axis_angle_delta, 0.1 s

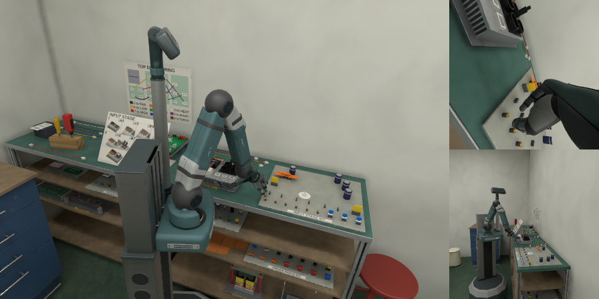R 395 302 62, 50 -7 -86, 26 96 7, 9, tips 15 30 125, 16 63 125, 6 43 74. Base. Camera 180 -843 867, 1 89 -45, 100 1 4

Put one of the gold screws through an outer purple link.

position: 0.2 0.0 -0.8; rotation: 0.38 0.46 0.80 0.1; thumb: 0.0 0.1 0.0; index: -0.1 0.0 0.0; middle: 0.0 0.0 0.0
base: 0.0 0.0 0.0
